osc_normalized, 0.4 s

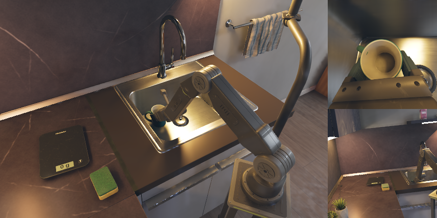R 490 -326 71, 66 -36 -66, -48 -87 0, 78. Camera 166 493 899, 26 -70 -67, -94 -34 0

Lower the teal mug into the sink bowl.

[0.001, 0.003, 0.011, 0.000, 0.000, 0.000, -0.99]
